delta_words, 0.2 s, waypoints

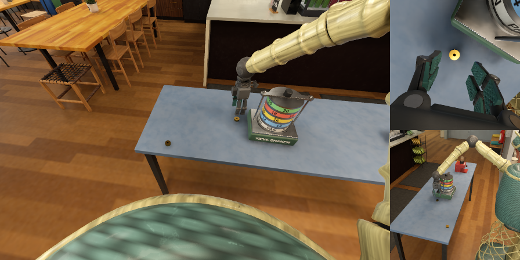R 235 595 650, 5 100 0, 6 -1 -100, 60. Base. Camera 700, 0 77 64, 100 0 0

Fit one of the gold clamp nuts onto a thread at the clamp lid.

R right 10 down 32 away 4 cw 2 tipleft 3 B500500500
